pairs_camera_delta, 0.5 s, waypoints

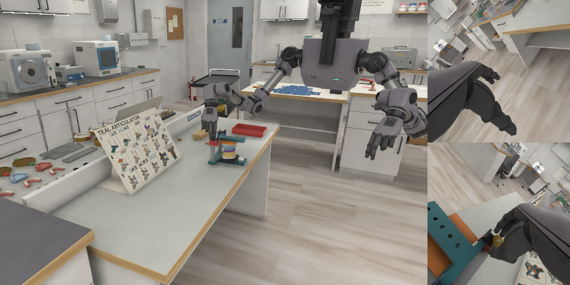R -3 -36 1419, 0 93 36, -5 36 -93, 31, tips 15 24 124, 23 70 126, 5 70 125, -11 40 66, -27 38 60. L 620 35 1090, 0 93 37, 76 -24 60, 96, tips 15 10 124, 26 -103 125, 5 -104 125, -11 -40 66, -27 -37 59. Base. Camera 650, 0 -93 -37

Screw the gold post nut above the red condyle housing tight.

R: position x=+0 y=+1 z=+0 rotation rx=+0.0 ry=+0.1 rz=+0.0 grip=-10 thumb thumb_x=+0 thumb_y=+5 thumb_z=+0 index index_x=-1 index_y=-6 index_z=+0 middle middle_x=+0 middle_y=-7 middle_z=+0 ring ring_x=+0 ring_y=+0 ring_z=+0 little little_x=+0 little_y=+0 little_z=-1 | L: position x=+0 y=+0 z=+0 thumb thumb_x=+0 thumb_y=+0 thumb_z=+0 index index_x=+0 index_y=+0 index_z=+0 middle middle_x=+0 middle_y=-1 middle_z=+0 ring ring_x=+0 ring_y=+0 ring_z=+0 little little_x=+0 little_y=+0 little_z=+0 | base forward=+0 left=+0 turn_left=+0.0
